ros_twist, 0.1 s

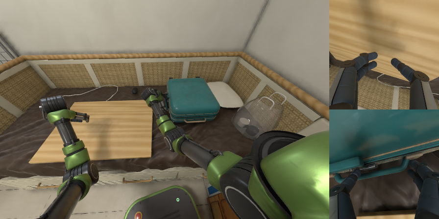R 744 -244 67, -6 -54 -84, -92 35 -16, 106, tips 0 -62 146, 12 62 146, -12 61 147. L 692 338 140, 32 -29 -90, 23 95 -22, 30, tips 0 24 145, 12 -23 146, -12 -23 146. Base. Head -18 46. Camera 111 -24 701, 66 -21 -72, -31 -95 0

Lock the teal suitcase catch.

right_twist: {linear: {x: 0.006, y: 0.021, z: 0.009}, angular: {x: 0.00, y: 0.00, z: 0.00}}
right_gripper: {position: 0.106}
right_thumb: {thumb_x: 0.000, thumb_y: 0.000, thumb_z: 0.000}
right_index: {index_x: 0.000, index_y: 0.000, index_z: 0.000}
right_middle: {middle_x: 0.000, middle_y: 0.000, middle_z: 0.000}
left_twist: {linear: {x: 0.000, y: 0.000, z: 0.000}, angular: {x: 0.00, y: 0.00, z: 0.00}}
left_gripper: {position: 0.030}
left_thumb: {thumb_x: 0.000, thumb_y: 0.000, thumb_z: 0.000}
left_index: {index_x: 0.000, index_y: 0.000, index_z: 0.000}
left_middle: {middle_x: 0.000, middle_y: 0.000, middle_z: 0.000}
cmd_vel: {linear: {x: 0.000, y: 0.000}, angular: {z: 0.00}}
head: {pan: 0.00, tilt: 0.00}
